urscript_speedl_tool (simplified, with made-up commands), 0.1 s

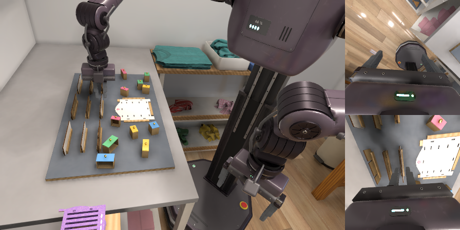R -213 476 685, 0 100 0, 98 0 21, 18. L 235 453 278, 0 100 0, -74 0 68, 110. Base. Camera 564, 9 62 78, 99 -14 0

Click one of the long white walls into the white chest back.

right: speedl(in_tool([-0.005, -0.008, 0.019, 0.00, 0.00, 0.00]), a=5)
right: rq_move(213)
left: speedl(in_tool([0.000, 0.000, 0.000, 0.00, 0.00, 0.00]), a=5)
left: rq_move(0)
set_base([0.000, 0.000, 0.00])
